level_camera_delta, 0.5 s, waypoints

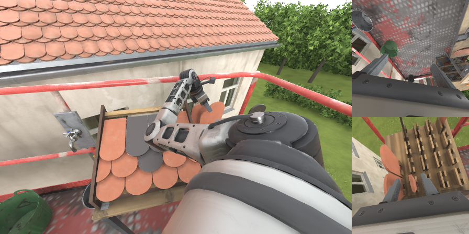R 172 344 544, 57 81 12, 20 0 -98, 52. L -515 190 -232, -38 93 -2, -27 -13 -95, 110. Base. Head -53 37. Camera 592, 0 61 80, 100 0 0

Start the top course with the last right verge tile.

R500558500500501501500 L500500500 B500500500 E501500
